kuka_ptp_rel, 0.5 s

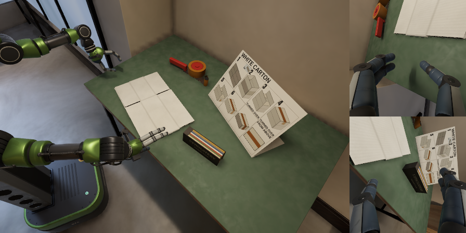R joints 18 6 82 22 -76 -28, 633 -283 121, 84 26 -47, 51 -13 85, 126, tips 0 -75 146, 12 74 147, -12 74 147. L joints 24 8 77 26 -88 -21, 593 310 81, 74 -26 -62, -67 -35 -65, 52, tips 0 34 145, 12 -34 146, -12 -34 146. Torso joints 739. Base. Camera 554 -686 855, 23 54 -81, 92 -38 0

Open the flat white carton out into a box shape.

R: PTP_REL {A1 -6.75, A2 11.59, A3 -15.89, A4 -6.96, A5 10.72, A6 -24.82}
L: PTP_REL {A1 -5.48, A2 3.60, A3 -6.88, A4 -4.88, A5 6.75, A6 -18.71}
L: GRIP(25.3)
L: SET_thumb({thumb_x 0.0, thumb_y -11.2, thumb_z 0.7})
L: SET_index({index_x 0.0, index_y 11.1, index_z 0.4})
L: SET_middle({middle_x 0.0, middle_y 11.1, middle_z 0.4})
